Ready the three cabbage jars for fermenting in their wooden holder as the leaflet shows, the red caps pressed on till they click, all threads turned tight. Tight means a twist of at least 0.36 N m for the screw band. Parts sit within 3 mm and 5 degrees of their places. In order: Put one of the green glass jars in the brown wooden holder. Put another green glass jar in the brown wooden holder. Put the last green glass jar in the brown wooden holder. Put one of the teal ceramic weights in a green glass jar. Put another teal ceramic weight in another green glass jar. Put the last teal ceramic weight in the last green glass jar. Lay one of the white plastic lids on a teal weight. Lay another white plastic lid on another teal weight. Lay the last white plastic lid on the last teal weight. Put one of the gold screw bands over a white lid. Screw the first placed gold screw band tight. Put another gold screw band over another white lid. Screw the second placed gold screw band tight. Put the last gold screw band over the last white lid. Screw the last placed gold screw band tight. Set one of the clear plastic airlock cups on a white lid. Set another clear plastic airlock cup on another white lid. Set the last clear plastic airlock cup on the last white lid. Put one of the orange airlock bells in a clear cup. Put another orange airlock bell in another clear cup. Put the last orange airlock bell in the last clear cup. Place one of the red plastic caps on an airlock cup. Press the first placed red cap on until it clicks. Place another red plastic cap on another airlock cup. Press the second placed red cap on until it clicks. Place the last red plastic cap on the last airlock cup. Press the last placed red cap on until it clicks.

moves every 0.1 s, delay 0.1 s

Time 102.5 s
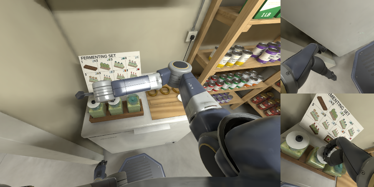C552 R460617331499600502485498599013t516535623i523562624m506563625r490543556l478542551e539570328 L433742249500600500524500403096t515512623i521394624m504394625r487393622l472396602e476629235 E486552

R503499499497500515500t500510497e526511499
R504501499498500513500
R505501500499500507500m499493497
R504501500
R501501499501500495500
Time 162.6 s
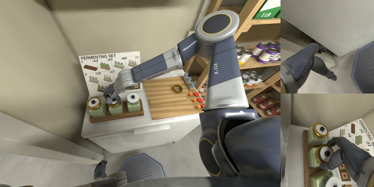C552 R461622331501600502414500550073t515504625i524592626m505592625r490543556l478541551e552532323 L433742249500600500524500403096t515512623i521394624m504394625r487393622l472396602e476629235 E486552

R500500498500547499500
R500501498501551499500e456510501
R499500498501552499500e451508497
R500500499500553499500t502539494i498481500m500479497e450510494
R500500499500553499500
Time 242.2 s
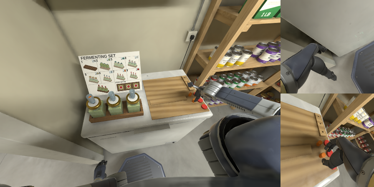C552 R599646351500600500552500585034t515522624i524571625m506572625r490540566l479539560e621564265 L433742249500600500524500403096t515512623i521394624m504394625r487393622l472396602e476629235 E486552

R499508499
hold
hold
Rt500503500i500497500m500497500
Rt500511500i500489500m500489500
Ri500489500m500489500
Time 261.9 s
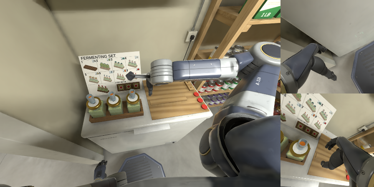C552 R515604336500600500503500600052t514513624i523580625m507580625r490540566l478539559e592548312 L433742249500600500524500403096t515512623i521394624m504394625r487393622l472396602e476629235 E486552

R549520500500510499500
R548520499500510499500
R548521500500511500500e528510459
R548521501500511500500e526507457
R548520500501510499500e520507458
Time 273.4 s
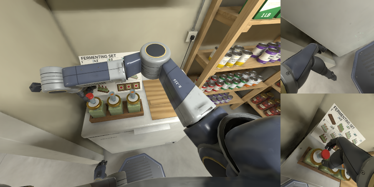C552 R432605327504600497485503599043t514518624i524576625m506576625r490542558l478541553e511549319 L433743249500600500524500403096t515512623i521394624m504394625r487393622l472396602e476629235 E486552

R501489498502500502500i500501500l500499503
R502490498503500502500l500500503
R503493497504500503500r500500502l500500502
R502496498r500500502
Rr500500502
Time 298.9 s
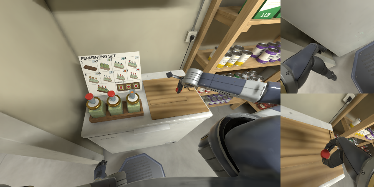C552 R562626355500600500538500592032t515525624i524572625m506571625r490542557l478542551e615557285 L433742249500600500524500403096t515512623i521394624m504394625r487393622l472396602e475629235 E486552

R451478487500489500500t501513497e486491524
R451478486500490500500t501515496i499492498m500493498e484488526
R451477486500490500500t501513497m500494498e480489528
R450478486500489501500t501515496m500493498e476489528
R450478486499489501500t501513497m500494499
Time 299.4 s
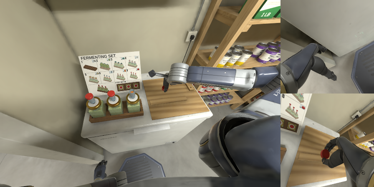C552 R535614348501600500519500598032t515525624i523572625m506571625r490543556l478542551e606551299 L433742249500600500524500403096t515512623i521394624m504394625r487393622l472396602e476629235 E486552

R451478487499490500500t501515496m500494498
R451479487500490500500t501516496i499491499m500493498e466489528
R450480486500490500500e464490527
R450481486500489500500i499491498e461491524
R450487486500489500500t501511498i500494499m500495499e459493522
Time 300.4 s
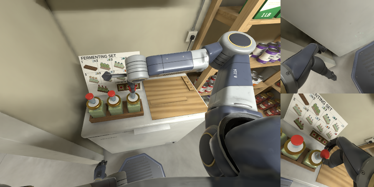C552 R488601336501600500485500599032t515524624i524572626m507571626r490543556l478542551e570543323 L433742249500600500524500403096t515512623i521394624m504394625r487393622l472396602e476628235 E486552

Rt502511497e499501500
hold
hold
hold
R501500499
hold
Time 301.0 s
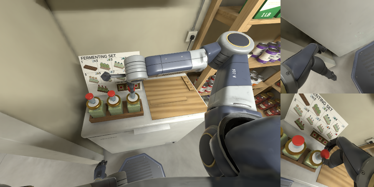C552 R488601336500600500485500599032t516524624i524572626m507571626r490543556l478542551e569543324 L433742249500600500524500403096t515512623i521394624m504394625r487393622l472396602e476629235 E486552

hold
hold
R501500496505500499500
R501501493509500498500
R501501492510500497500
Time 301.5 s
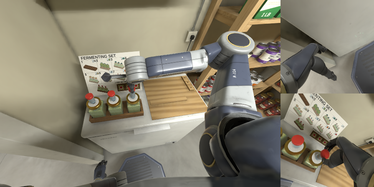C552 R488601336501600503485498599032t516524624i524572626m507571626r490543556l478542551e569543324 L433742249500600500524500403096t515512623i521394624m504394625r487393622l472396602e476629235 E486552

R500501493510500497500
R500503494512501499500
R501504495513500501500
R500503498508500501500
R500501500
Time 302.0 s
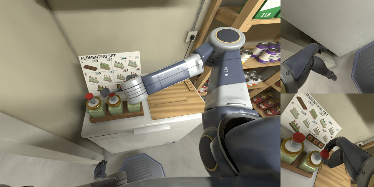C552 R489602334503597524485477596032t516524624i524572626m507571626r490543556l478542551e562541325 L433742249500600500524500403096t515512623i521394624m504394625r487393622l472396602e476629235 E486552

R500500502
R500500503498500500500
R500501503492500499500e508499498
R499503503486500498500
R499503503485500497500
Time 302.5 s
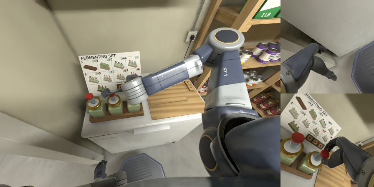C552 R489603335504598521485480597032t516524624i524572626m507571626r490543556l478542551e563541325 L433742249500600500524500403096t515512623i521394624m504394625r487393622l472396602e476629235 E486552

R500503501486499498500
R500501500492499499500
R500500499498500500500
hold
hold
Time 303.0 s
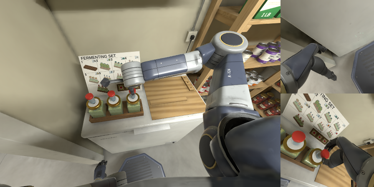C552 R489605336507600502484499599032t516524624i524572626m507571626r490543556l478542551e566544325 L433742249500600500524500403096t515512623i521394624m504394625r487393622l472396602e476629235 E486552

hold
Rt500506499i499496499m500497499
Rt500501500i500499500m500499500
Rt500499500i500501500m500501500
Rt500498500i500503500m500503500
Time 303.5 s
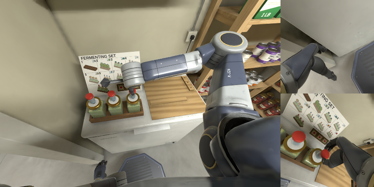C552 R489605336506600502484499599034t516523624i524572626m507571626r490543556l478542551e566544325 L433742249500600500524500403096t515512623i521394624m504394625r487393622l472396602e476629235 E486552

Rt500497500i500504500m500504500
Rt500496500i500504500m500504500
Rr500498502l500499501
Ri500501500r500498506l501498505
R500496499t499498500r500500505l500499504
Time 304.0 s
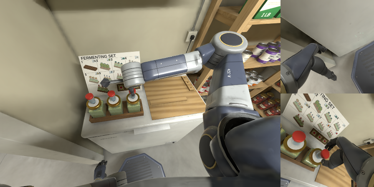C552 R489605336506600502484499599043t516519624i524577626m507576626r490541557l478541552e566544325 L433742249500600500524500403096t515512623i521394624m504394625r487393622l472396602e476629235 E486552

R500491499500500501500r500500503l500499503
R501489499500500503500i499499499r500500502l500500502
R501491498501500505500r500500502e509496496
R501495498501500505500r500500502l500500502e510499497
Rr500500502
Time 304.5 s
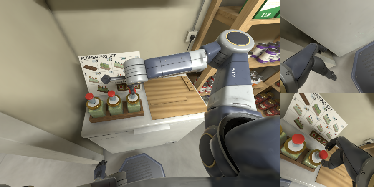C552 R489601336501600503484498599044t515517624i523576625m507576626r490541563l478540557e568542324 L433742249500600500524500403096t515512623i521394624m504394625r487393622l472396602e476629235 E486552

R500499498r500500502l500500502
hold
Rt500507500i500494500m500492499r500499502l501499502
Rt500512500i500489500m500487499r500499501
Ri500490501m500488500
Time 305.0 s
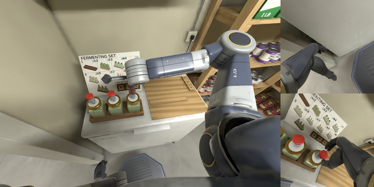C552 R489601335500600503484497599036t515521624i523573625m507572625r490540566l478539560e570543323 L433742249500600500524500403096t515512623i521394624m504394625r487393622l472396602e476629235 E486552

Rt500510500i500490500m500495500
Rt500503500i500495500m500496500
Rt500503500i500496500
Rt500500499i500499500m500499500
Rt501507498i500496499m499497499r500500498l500501498
R500502499t500501500i500499500m500499500r499500500l500501500
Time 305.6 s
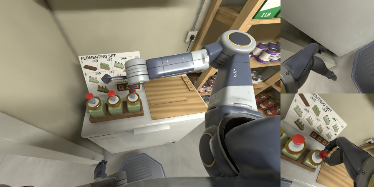C552 R489601335500600503484497599014t515532624i523561625m507561625r490540566l479539560e570543324 L433742249500600500524500403096t515512623i521394624m504394625r487393622l472396602e476629235 E486552

R500505499t500505499i500497499m500497499r500500499l500500499
R500508499t501510497i499495498m500495498r500500497l500500497
R500508499t500499500i500501500m500500501r500500501l501500500
R500509499t500495501m500502501
R501511499t500497501i500502501m500501501r500500501
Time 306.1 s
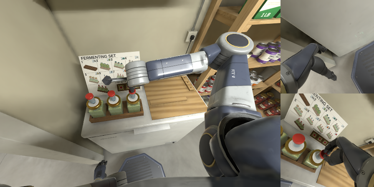C552 R488603336499600503484497599003t516539622i523557624m506557624r490540564l479539557e569544324 L433742249500600500524500403096t515512623i521394624m504394625r487393622l472396602e476629235 E486552

R501513498t500502500i500500501m500499500r500500497l500500498
R501514498t500504500i500499500
R501516499r500500497l501500497
R501516499t500502500r500500497l501501498
Rt500500501i500500501m500501501l501501498
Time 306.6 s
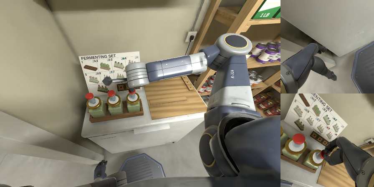C552 R488603336499600504484496599002t515540622i523557624m506556624r490540563l479539556e569545325 L433742250500600500524500403096t515512623i521394624m504394625r487393622l472396602e475629236 E486552

Rt500498501i500501501m500502501r500500497l500500498
Rt500497502i501501501r500501498l500501498
R501512499t500496502i501502501m500503501r500502499l500501500
R501505499t500495502r500501501l500500501e500498500
R502494499t499492503i501505502m500506502r500500502e502492498
R504479498499499499500t499476504i502521504m501521504r500499503l500500502e507487495
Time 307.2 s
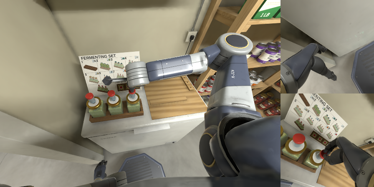C552 R488603336499600503484497599002t516540622i523557624m506558624r490541560l479541554e569544325 L433742250500600500524500403096t515512623i521394624m504394625r487393622l472396602e476629236 E486552

R508469494500496500500t500460502i501535502m500533503r500498503l500500503
R515473488500493500500t500459498i499537498m500535500r500498503e523500491
R521481486500491499500t500472496i499526496m500528497r500500502e529513492
R524486486499490500500i499514497r500500502l500500501e532516488
R525488486499489500500e533517485
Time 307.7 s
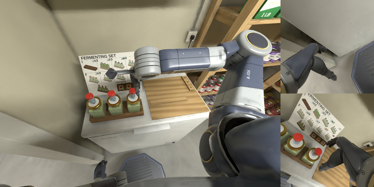C552 R495591332500600502475498597092t515492624i524600626m506599627r490539564l478540557e579543320 L433742249500600500524500403096t515512623i521394624m504394625r487393622l472396602e476629235 E486552

R524488486499489499500r500501501l500499501
R521489486499490499500r500501501l501499502
R516492488499492500500
R511495492499495500500
hold
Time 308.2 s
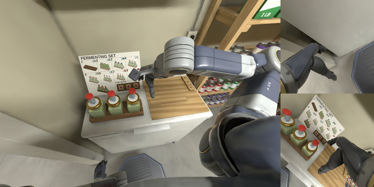C552 R507585325500600501457499591096t515488623i524606624m507606625r490540566l479539560e595550311 L433742249500600500524500403096t515512623i521394624m504394625r487393622l472396602e476629235 E486552

R500499499
hold
hold
hold
hold
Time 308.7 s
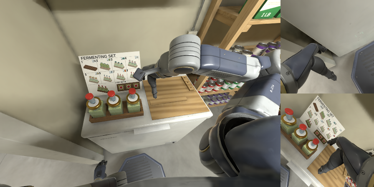C552 R508584324500600500456500590096t515488623i524606624m507606625r490540566l479539560e596550310 L433742249500600500524500403096t515512623i521394624m504394625r487393622l472396602e476629235 E486552

hold
hold
hold
hold
hold
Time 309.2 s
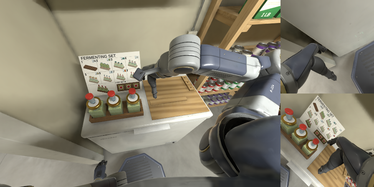C552 R508584324500600500456500590096t515488623i524606624m507606625r490540566l479539560e596550310 L433742249500600500524500403096t515512623i521394624m504394625r487393622l472396602e476629235 E486552

hold
hold
hold
hold
hold
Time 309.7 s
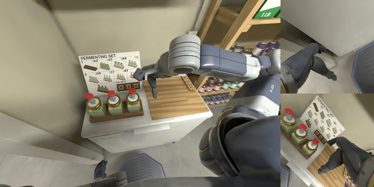C552 R508584324500600500456500590096t515488623i524606624m507606625r490540566l479539560e596550310 L433742249500600500524500403096t515512623i521394624m504394625r487393622l472396602e476629235 E486552

done
